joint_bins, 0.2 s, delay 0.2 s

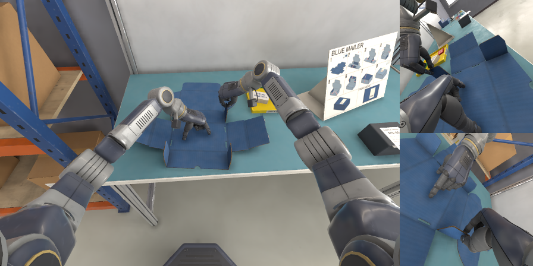R joints 14 67 -49 35 75 -66 -78, 694 -116 964, 25 -6 -97, 21 98 0, 0, tips 15 41 123, 17 52 125, 6 45 63, -10 43 56, -22 42 51. L joints 15 55 -56 55 73 -70 -49, 565 13 914, -8 -3 -100, -28 96 0, 67, tips 15 10 124, 15 -101 125, 6 -44 74, -10 -40 66, -21 -39 60. Torso joints 654. Base. Head 0 52. Camera 107 0 1508, 62 0 -79, 0 -100 0

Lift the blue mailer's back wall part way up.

141 122 116 156 125 132 142 0 128 128 128 128 128 128 128 128 128 128 128 128 128 128 128 128 128 128 128 128 128 128 138 128 128 128 128 128 128 128 128 128 128 128 128 128 128 128 129 128 128 128 128 128
